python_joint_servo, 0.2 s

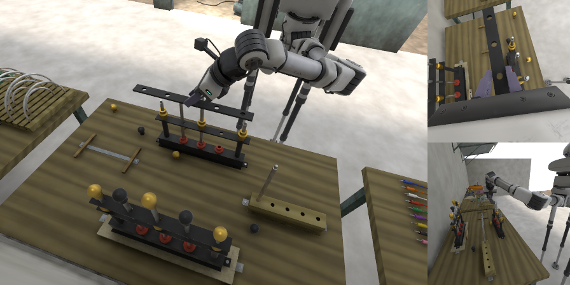R joints -30 98 70 86 63 75 30, 773 -262 1159, 1 -64 -77, -100 -1 0, 31. Torso joints 663. Base. Camera 1213 -74 1556, -61 -15 -78, -31 95 5
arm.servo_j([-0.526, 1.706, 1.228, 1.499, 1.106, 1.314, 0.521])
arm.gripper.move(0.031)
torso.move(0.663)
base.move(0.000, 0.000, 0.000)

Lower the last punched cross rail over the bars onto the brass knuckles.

arm.servo_j([-0.544, 1.705, 1.224, 1.535, 1.106, 1.306, 0.504])
arm.gripper.move(0.000)
